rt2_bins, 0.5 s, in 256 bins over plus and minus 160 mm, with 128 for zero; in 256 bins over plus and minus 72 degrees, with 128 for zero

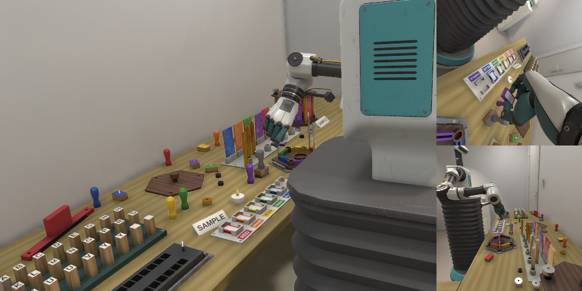R 408 -407 114, 37 7 -93, -18 98 0, 11, tips 18 28 106, 18 65 108, 6 44 68, -10 41 60, -22 40 54. Base. Camera -128 722 546, 52 -79 -32, -85 -52 -10

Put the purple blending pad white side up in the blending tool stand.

0 128 128 128 128 128 128 233 128 128 128 129 128 128 128 128 128 128 128 128 129 128 129 131 137 123
